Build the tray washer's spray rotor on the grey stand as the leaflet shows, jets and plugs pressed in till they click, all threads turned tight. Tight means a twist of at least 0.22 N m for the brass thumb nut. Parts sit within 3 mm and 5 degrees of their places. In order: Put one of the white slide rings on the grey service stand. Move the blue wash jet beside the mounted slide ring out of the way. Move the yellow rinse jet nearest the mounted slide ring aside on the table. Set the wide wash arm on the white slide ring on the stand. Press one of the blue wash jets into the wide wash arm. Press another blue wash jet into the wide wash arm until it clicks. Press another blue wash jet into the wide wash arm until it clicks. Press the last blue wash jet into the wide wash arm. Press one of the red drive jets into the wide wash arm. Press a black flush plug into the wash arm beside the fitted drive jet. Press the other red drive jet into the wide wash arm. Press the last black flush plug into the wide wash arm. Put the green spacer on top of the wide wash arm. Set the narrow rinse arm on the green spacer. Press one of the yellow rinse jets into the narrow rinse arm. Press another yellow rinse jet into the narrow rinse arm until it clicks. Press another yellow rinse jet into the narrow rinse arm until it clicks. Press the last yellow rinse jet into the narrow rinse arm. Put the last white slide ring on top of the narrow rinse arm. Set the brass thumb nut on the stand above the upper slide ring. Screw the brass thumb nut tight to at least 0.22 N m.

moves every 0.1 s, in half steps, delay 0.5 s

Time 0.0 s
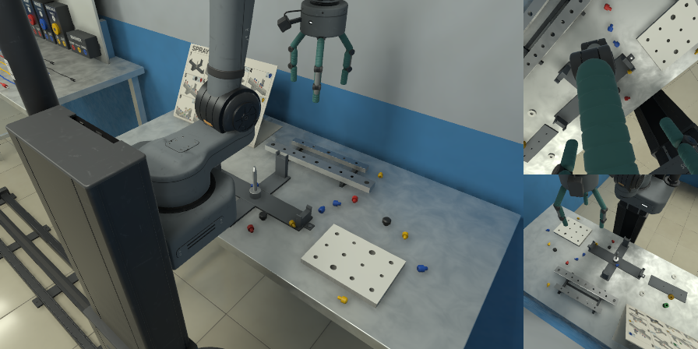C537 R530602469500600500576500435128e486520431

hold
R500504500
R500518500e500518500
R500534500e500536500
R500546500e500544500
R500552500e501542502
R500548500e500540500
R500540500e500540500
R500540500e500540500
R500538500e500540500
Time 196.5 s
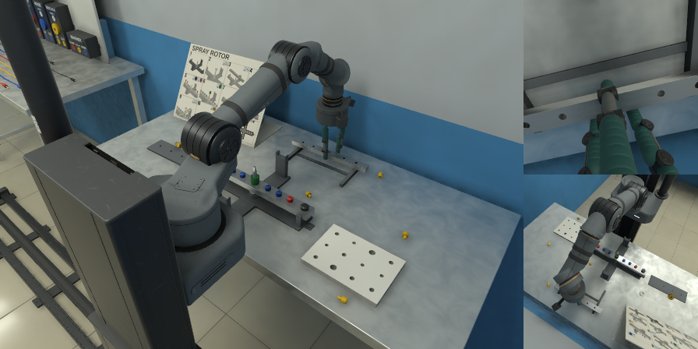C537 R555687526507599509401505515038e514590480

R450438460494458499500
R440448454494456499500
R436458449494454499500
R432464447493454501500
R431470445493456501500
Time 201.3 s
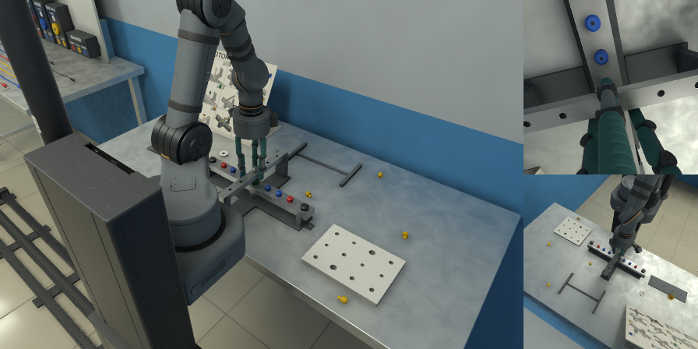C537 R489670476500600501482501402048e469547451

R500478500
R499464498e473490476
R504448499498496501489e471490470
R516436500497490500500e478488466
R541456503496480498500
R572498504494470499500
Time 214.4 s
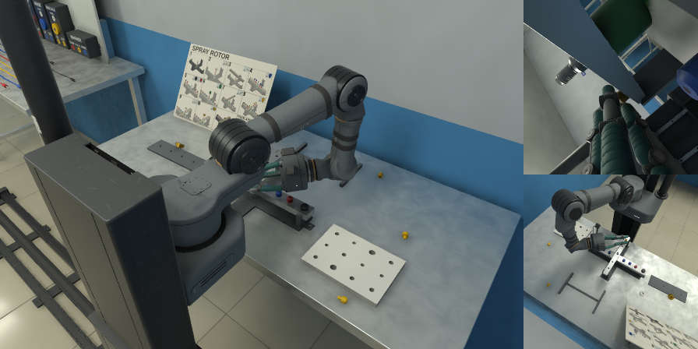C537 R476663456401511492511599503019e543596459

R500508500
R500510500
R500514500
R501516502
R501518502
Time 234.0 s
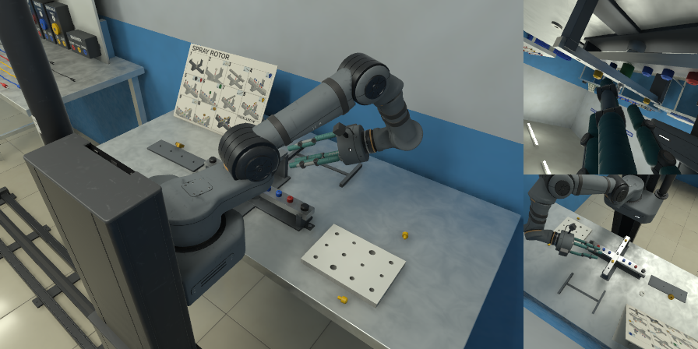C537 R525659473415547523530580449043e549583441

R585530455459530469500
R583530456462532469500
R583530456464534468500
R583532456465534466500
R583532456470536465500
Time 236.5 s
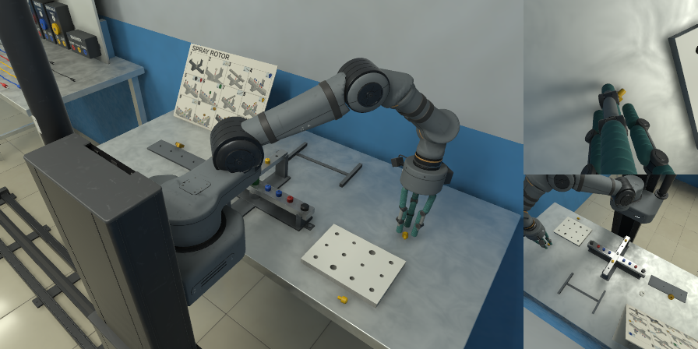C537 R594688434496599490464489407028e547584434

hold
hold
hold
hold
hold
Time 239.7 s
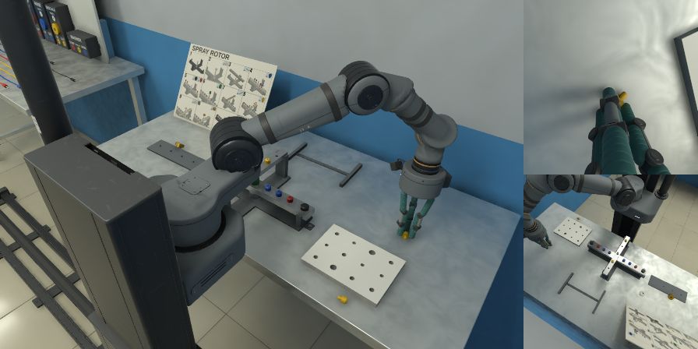C537 R594691434497599491464490407018e547586434

R432462552533474525500
R431466555536476525500
R429470555537476524500
R429472555538476521500
R427474556539478520500e495498494
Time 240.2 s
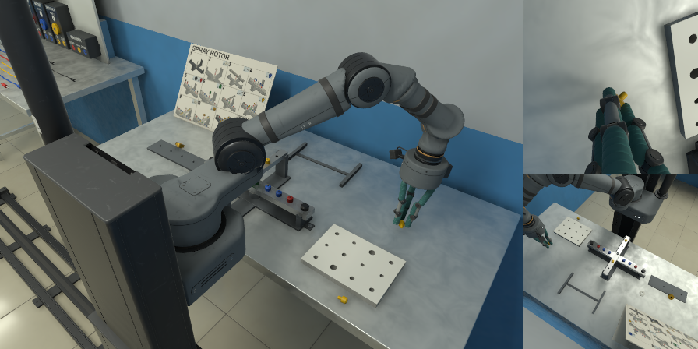C537 R589682438489599499472496404018e546580431

R428476558541478519500
R427478556541478516500
R427478556542480515500
R427480556544482513500
R427480556543482512500
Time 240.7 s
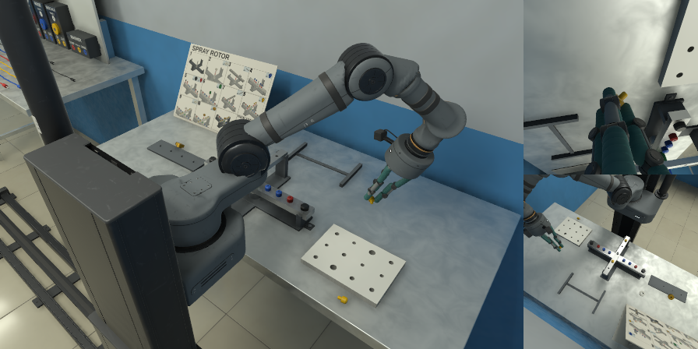C537 R570673453467591525494525403018e545574428

R427482556543484512500
R427484556544486511500
R429484555546488509500
R429486555547490508500
R429488555546492507500
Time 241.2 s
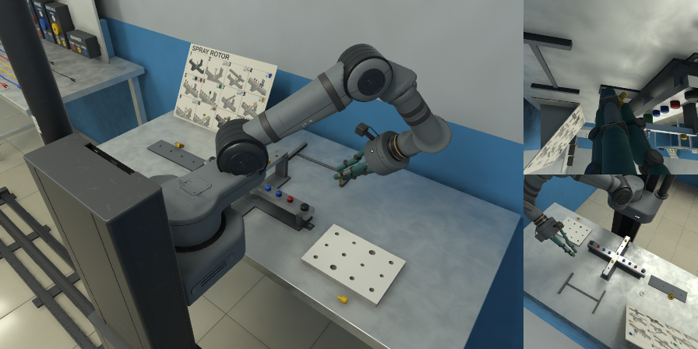C537 R548666470447568551507563423018e545576428

R430490553545494505500
R435496550544496503500
R443500543539498504500
R458502531528500503500
R475504517516500500500
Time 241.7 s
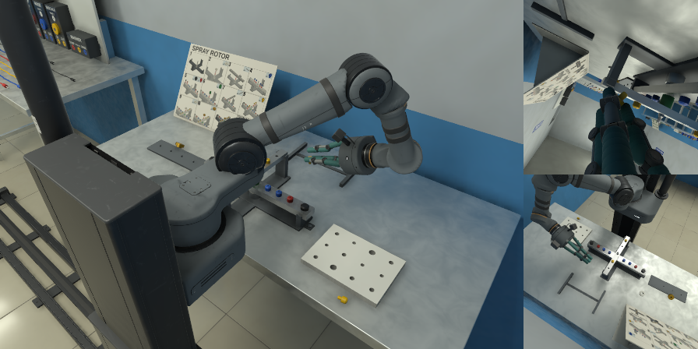C537 R531662484436541566508588454018e547582432

R489502506507500499500
hold
hold
hold
hold
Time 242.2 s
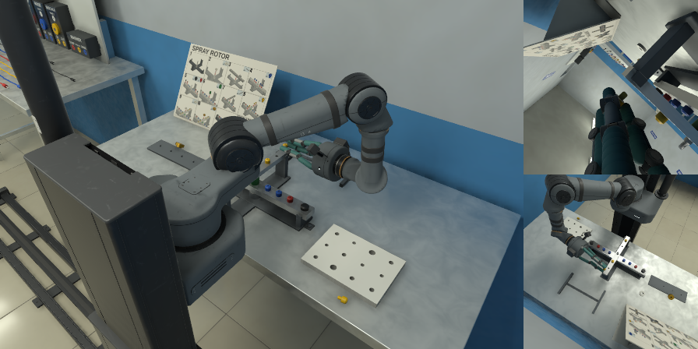C537 R514661498433511574506599490018e549596440

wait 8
R491502492
R483504485500498497500
R482504484
R483504485
R488508489
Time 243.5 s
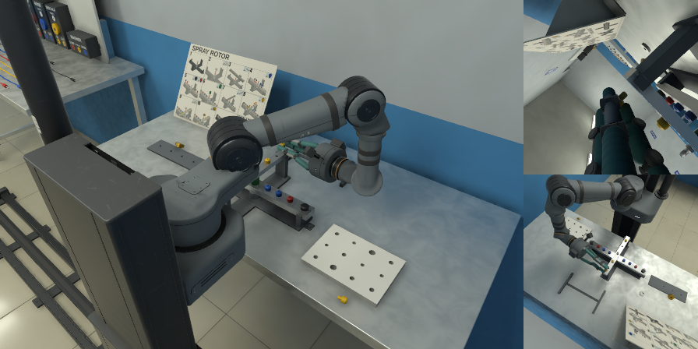C537 R513661498433510574506600492018e549597441

R493508495
R497508497
R499506498
R500506500
R500508500
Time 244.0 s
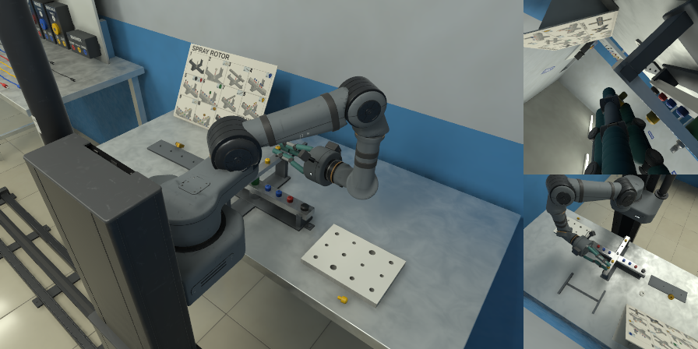C537 R509662495433511573507599493018e549596439

R500508500
R500508500
R500506500
hold
hold
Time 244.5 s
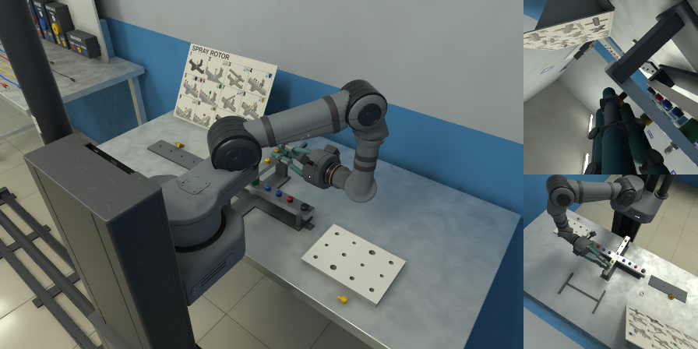C537 R509664494433510573507599493018e550599439

hold
hold
hold
hold
hold
hold
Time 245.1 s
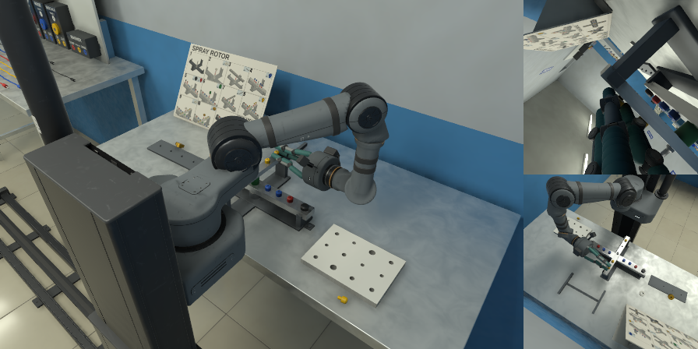C537 R509665494433511573507599492018e550600439

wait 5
R500500500502500499510
R500498500500500497508
R500488500
R500480500500500500483
R497486503
R497494505
R498500504
R498504501
R500508500
R500508500
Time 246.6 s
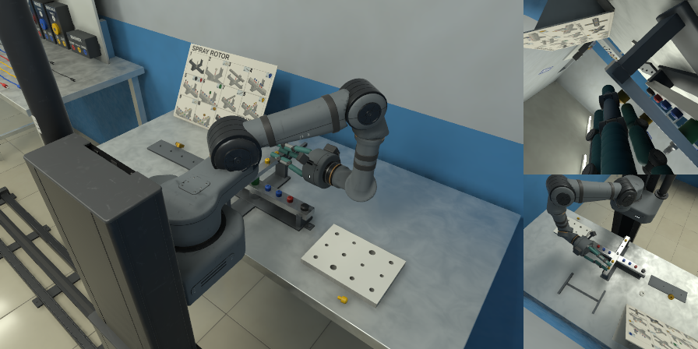C537 R509663494433511573509599493020e549596439

R500508500
R500510500
R500512500
R500516500
R500518500
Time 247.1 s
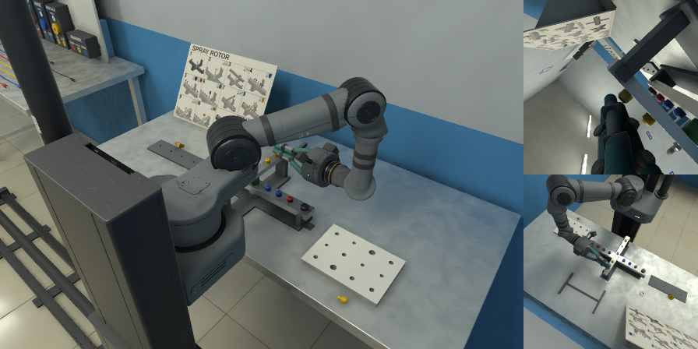C537 R508663495433511573508599493003e549597439

R501520502
hold
hold
R500514500
R500510500
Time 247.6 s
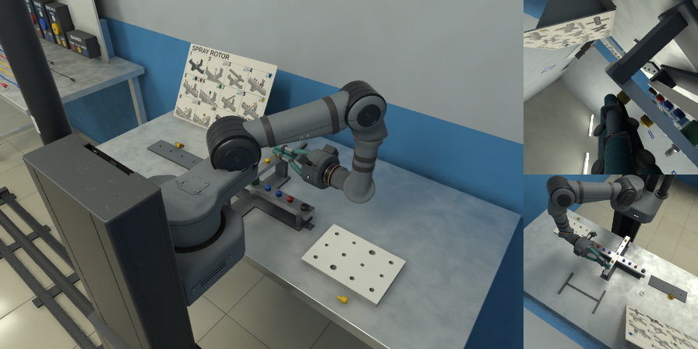C537 R508664495433509574507600494003e549599439

R500502500
R500494500
hold
R500496500
hold
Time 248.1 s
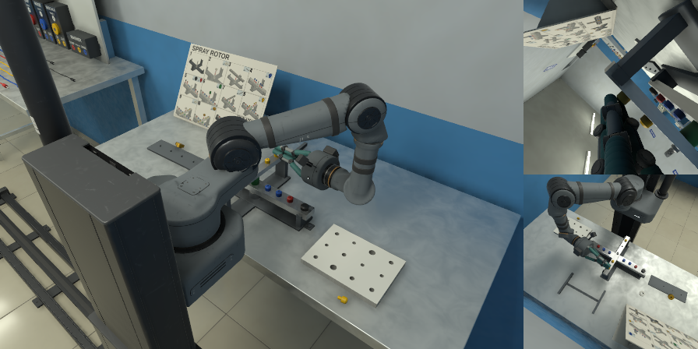C537 R508664495433508574506600494003e550600439

hold
R500494500
R500486497500500500540
R504476489497500497540
R514470476494500492540
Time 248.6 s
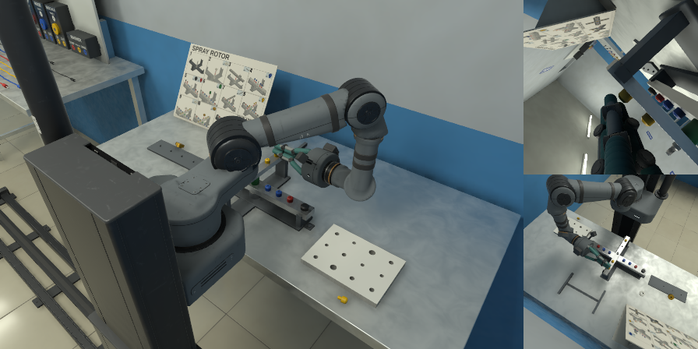C537 R508663495433511573508599493003e549597439

R527468447489500483500
R541472421485500478500
R547482406484498477500
R550492403484498477500
R550500403483498475500
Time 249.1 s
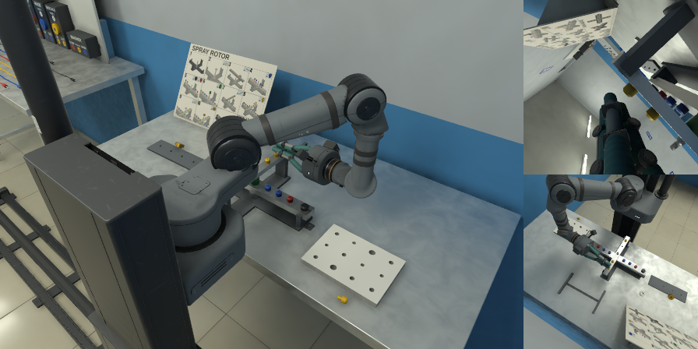C537 R508660494433512573509599492010e548593438

R551504400483496475500e477460446
R551506400483496475500
R552510402481496477500
R552514402481496477500
R552514402483496475500
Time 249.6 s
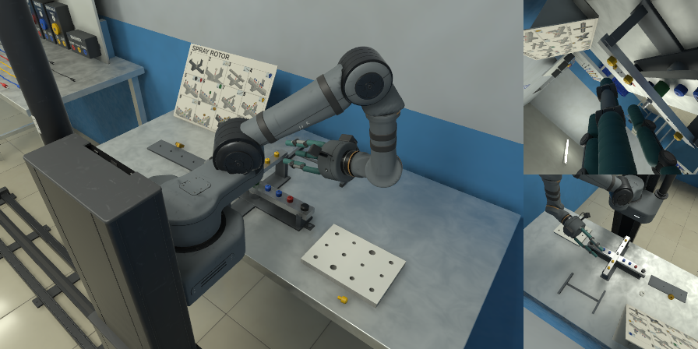C537 R519654473438535570528593478044e544573421

R552516402483496475500
R551518400481494477500
R552520402480494478500
R550522406481496477500
R543522417482496478500
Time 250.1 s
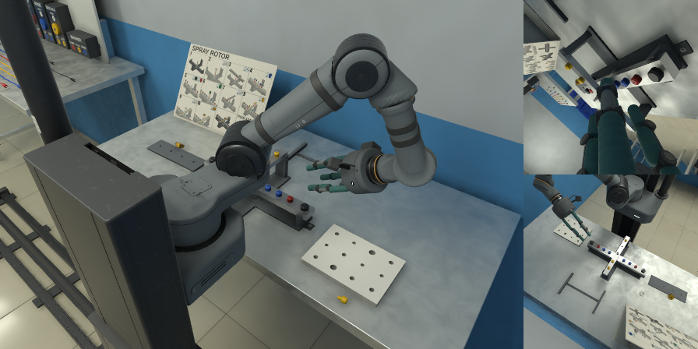C537 R532656446448560561549579464044e538564408

R536520430486496483500
R525516454488498489500
R514512473492498493500
R507504489
R503500497499500498500
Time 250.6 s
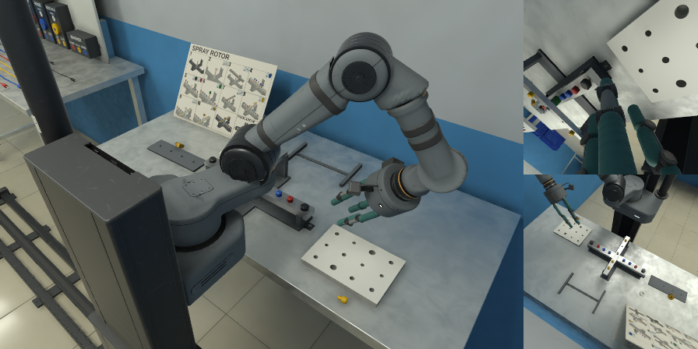C537 R546661419461579547566559454044e536560398

R500500500
hold
B500501500
B500508500
B500520500
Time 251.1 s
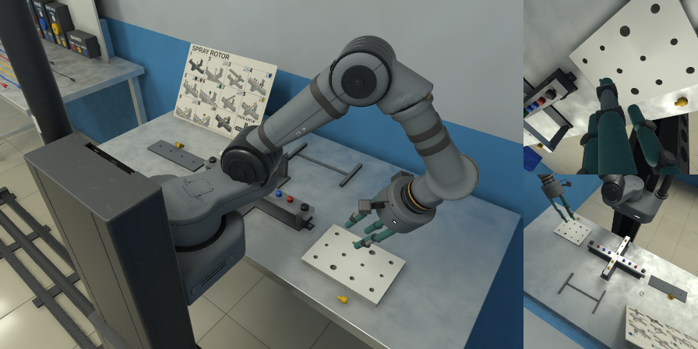C537 R552664407468586539572549451044e536561395

B500533500
B500544500
B500553499
B500559499
B501561499
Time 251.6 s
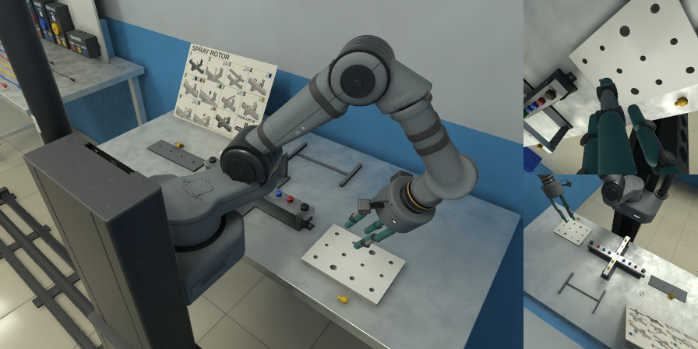C537 R551664407468586539572549451044e535560396

B501560500
B500554500
B500546500
B500536499
B500523499
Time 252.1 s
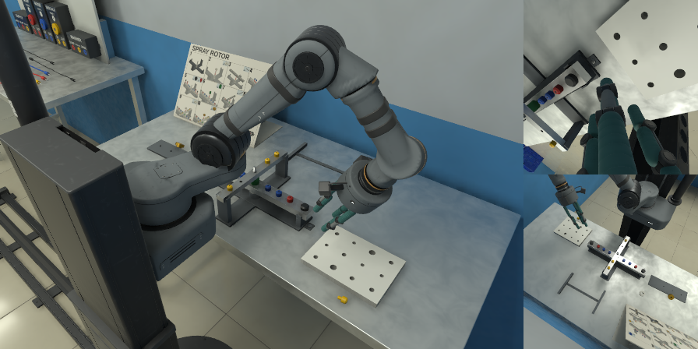C537 R532664423468586539572549451044e516560411

B500510500
hold
hold
hold
hold
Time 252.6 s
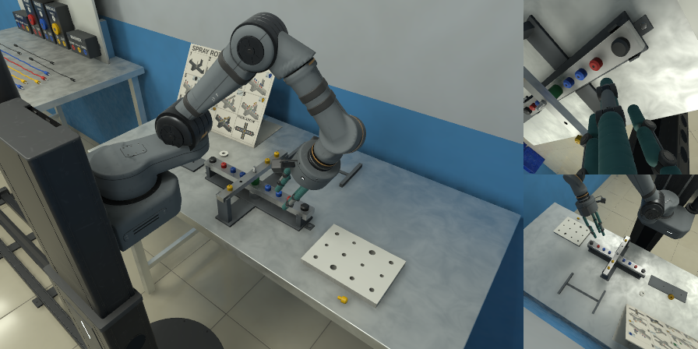C537 R510664442469587539572548451044e494560429

hold
hold
hold
R509506485497500497500
R518512465494498492500
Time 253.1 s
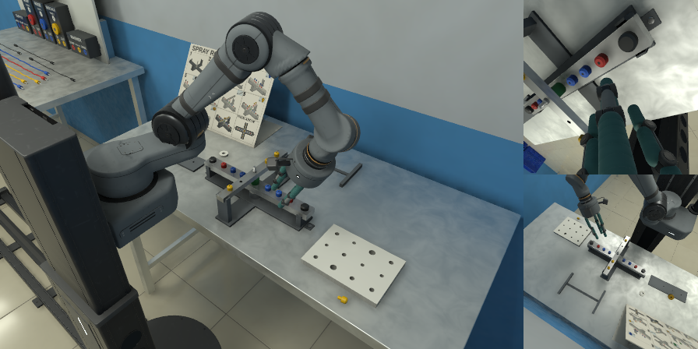C537 R509664443468586539572549451044e493560431

R532520438489496486500
R543526417482496481500
R549528407481496479500
R550528403480494478500
R550528403480494478500
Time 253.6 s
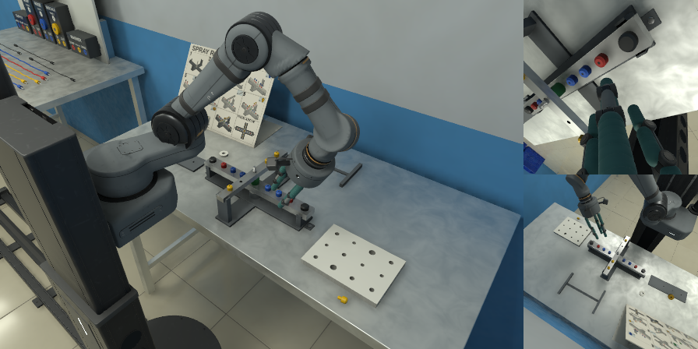C537 R510665442469587538573548451044e493561431

R550528403478496479500
R552530402478496479500
R552530405477494478500
R550532406477494478500
R547530411479494481500
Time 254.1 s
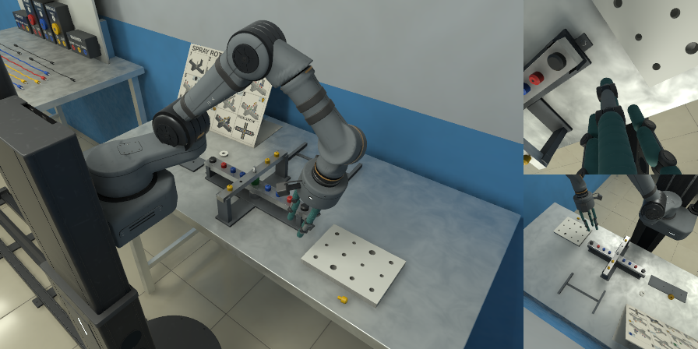C537 R521671420483596524581527448044e494563424

R536526433483496485500
R523520458488498489500
R512512483
R505502496497500497500
hold
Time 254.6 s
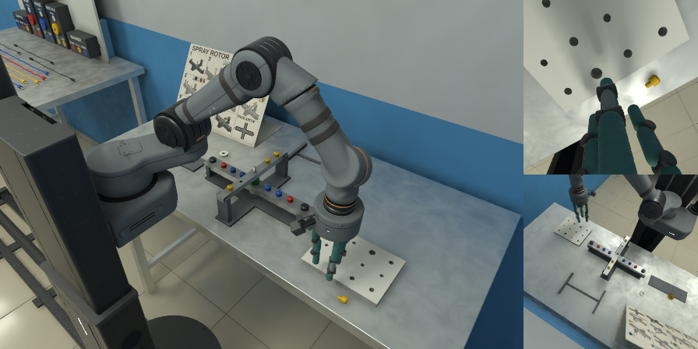C537 R534680393501600504586501450044e496568415

hold
R500500500500508500500
R500500500503520500500
R502500499506540501500
R505500496506558501500
